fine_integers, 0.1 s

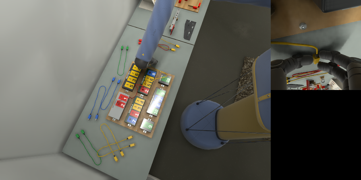R 714 -351 860, -6 -58 -81, 89 -41 22, 11, tips 0 -18 158, 15 17 159, -15 15 159. Base. Camera 674 315 2005, 9 -31 -95, -99 -14 -5
71409,-35131,86045,22306,13275,-5025,1070,0,-1760,15843,1517,1651,15942,-1517,1468,15924,0,0,0

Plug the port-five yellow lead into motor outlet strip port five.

71305,-35097,85876,22293,13311,-5078,490,0,-1460,15743,1517,1374,15899,-1517,1268,15924,-2,4,3
